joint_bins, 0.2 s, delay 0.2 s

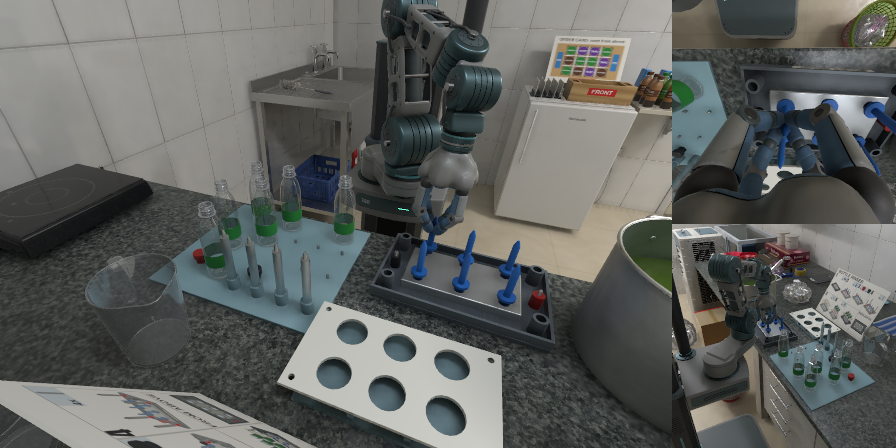R joints -33 -8 -25 143 11 60 -14, 369 193 113, 8 -5 -100, 70 72 1, 6, tips 0 -11 156, 13 0 156, 0 14 158, -12 0 157. Torso joints 541. Base. Camera 978 228 484, -77 -32 -55, -39 92 1

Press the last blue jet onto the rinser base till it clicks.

128 128 130 129 127 125 129 0 128 127 129 129 128 129 128 129 129 127 128 129 128 128 128 128
